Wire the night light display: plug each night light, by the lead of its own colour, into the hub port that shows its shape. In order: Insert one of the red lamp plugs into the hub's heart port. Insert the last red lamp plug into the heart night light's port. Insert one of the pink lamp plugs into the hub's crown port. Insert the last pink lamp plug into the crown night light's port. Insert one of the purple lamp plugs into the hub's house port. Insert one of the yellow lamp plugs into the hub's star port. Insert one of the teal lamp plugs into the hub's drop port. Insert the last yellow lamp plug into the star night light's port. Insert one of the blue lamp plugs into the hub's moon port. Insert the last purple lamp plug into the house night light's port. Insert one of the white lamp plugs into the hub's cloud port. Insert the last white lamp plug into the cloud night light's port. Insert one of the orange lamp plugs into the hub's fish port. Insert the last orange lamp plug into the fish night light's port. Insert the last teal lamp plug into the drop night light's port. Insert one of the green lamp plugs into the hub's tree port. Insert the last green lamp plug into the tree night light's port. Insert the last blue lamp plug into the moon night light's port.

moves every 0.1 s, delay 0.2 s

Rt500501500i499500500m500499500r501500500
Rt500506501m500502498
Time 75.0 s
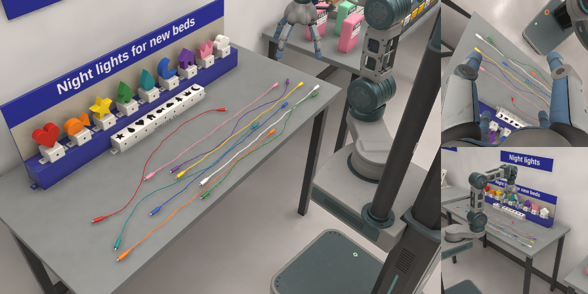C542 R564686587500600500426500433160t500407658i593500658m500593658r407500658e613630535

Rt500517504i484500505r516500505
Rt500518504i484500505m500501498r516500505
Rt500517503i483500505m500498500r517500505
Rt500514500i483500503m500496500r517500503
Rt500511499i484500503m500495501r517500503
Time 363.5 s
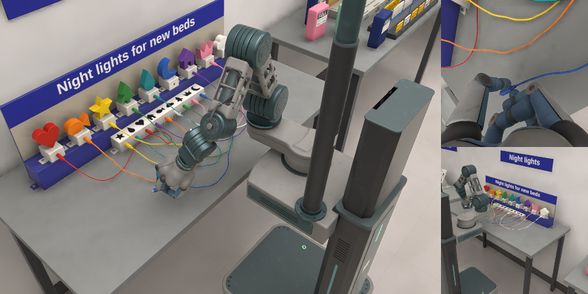C542 R454747480455588517550541423003t500477656i484500628m500499645r522500596e515637498

R506491552495517498500
R506491552495518498500
R506491552495517498500
R505490552495517499500
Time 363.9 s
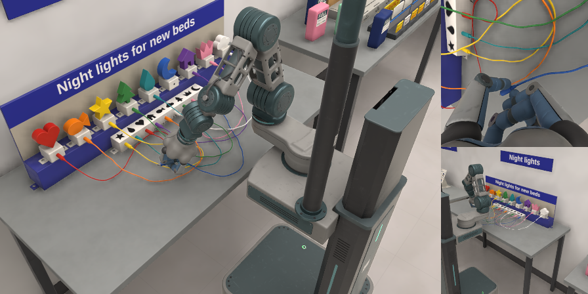C542 R457743502463590521530533410003t500477656i484500628m500499645r522500596e522633513

R506490553496517499500
R506491553495517499500
R506491552495517500500
R506490553495517500500
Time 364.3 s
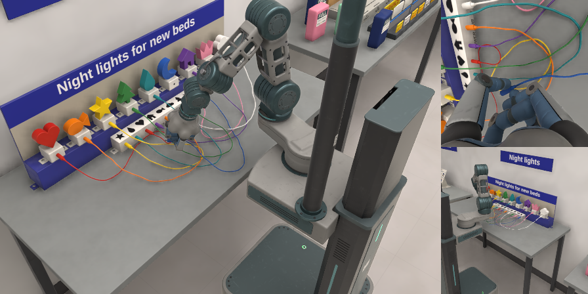C542 R460738525470593523506526404003t500477656i484500628m500499645r522500596e530631525

R506490553495517500500
R506491553495518501500
R506491553496518502500
R506491553496517502500
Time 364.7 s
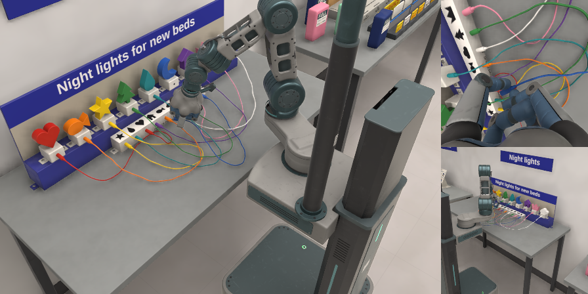C542 R464734548475594522481518403003t500477656i484500628m500499645r522500596e537630534

R505491553495516502500
R506492554495517502500
R505494553496517503500
R497501546497516503500
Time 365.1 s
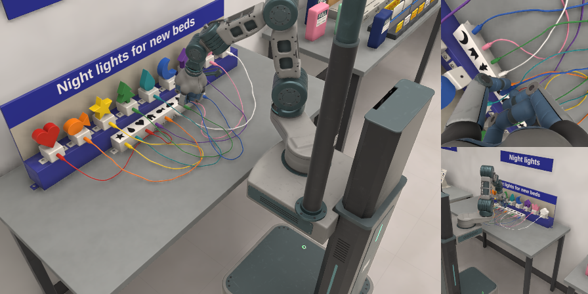C542 R467731570478595521457510410003t500477656i484500628m500499645r522500596e540631539

R488508539497513503500
R483511528498509502500
R483510519500505501500
R486507510
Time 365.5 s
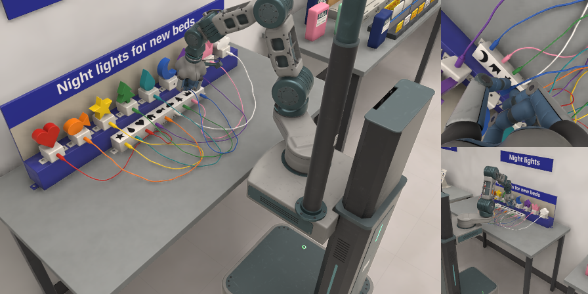C542 R465732590479596520438503422003t500477656i484500628m500499645r522500596e536633547

R491504505
R497501503
R499500501
hold
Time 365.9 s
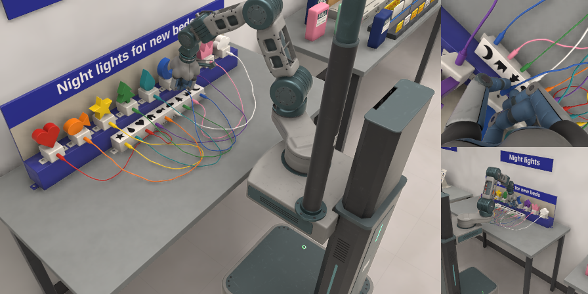C542 R460735594479596521436503423003t500477656i484500628m500499645r522500596e529636550

hold
hold
R501500500499500500500
hold
R500500500
